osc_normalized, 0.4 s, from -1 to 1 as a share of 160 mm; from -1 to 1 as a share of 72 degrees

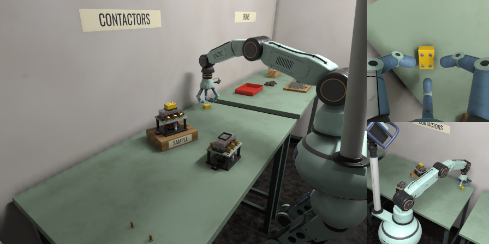R 640 -215 44, -1 0 -100, -60 80 0, 46, tips 0 -31 132, 27 15 132, -27 15 133. Base. Camera -38 963 512, 54 -74 -41, -81 -58 -3

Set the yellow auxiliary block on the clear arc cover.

[0.003, -0.003, -0.025, 0.000, 0.000, 0.000, 0.35, 0.000, 0.000, 0.000, 0.000, 0.000, 0.000, 0.000, 0.000, 0.000, 0.000, 0.000, 0.000]
